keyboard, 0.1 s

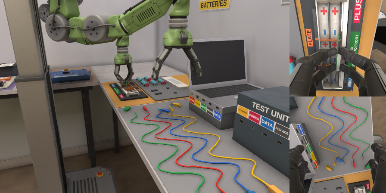R 104 171 720, 0 100 0, -99 0 -12, 126, tips 18 -74 147, 18 74 147, -18 74 147, -18 -74 147. L -115 301 1141, 1 100 0, -95 1 -32, 1, tips 19 9 146, 18 -8 146, -18 -10 146, -18 11 146. Base. Camera 356, 0 33 95, 100 1 0

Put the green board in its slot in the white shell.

L> a1 x1
